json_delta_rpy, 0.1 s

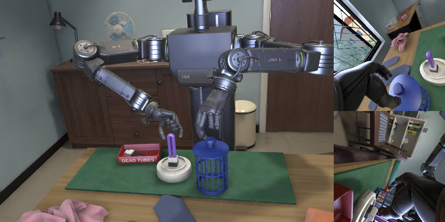R 423 -40 869, 80 37 -47, -42 91 0, 30, tips 12 10 104, 13 68 105, 5 36 62, -9 34 55, -18 33 50. L 561 126 975, 0 1 -100, -88 48 0, 50, tips 12 -8 105, 20 -71 105, 5 -70 105, -8 -34 56, -18 -33 50. Camera 1291 283 1357, -86 -33 -39, -32 94 -9

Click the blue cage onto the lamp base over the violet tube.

{"right": {"grip": 0.38}, "left": {"position": {"x": 0.3, "y": -0.2, "z": -7.4}, "grip": 0.54, "thumb": {"thumb_x": 0.0, "thumb_y": -6.2, "thumb_z": 0.0}, "index": {"index_x": 0.0, "index_y": 2.3, "index_z": 0.0}, "middle": {"middle_x": 0.0, "middle_y": 2.4, "middle_z": 0.0}, "ring": {"ring_x": 0.1, "ring_y": 0.8, "ring_z": -1.1}, "little": {"little_x": -0.1, "little_y": 0.1, "little_z": -1.0}}}
